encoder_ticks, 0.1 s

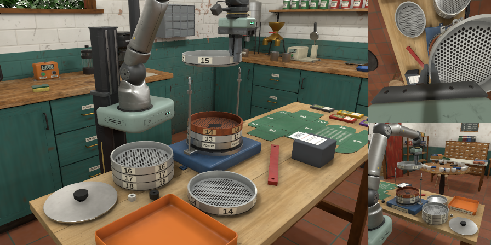R joints -3 22 -19 76 7 83 88, 567 -101 381, 1 0 -100, -97 25 -1, 5. Torso joints 519. Base. Camera 961 -1010 512, -51 79 -34, 84 54 0
2017,2299,1826,2909,2130,2994,3052,5,519,0,0,2048

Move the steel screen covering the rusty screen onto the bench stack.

2070,2282,1810,2913,2130,3015,2985,0,519,0,0,2048
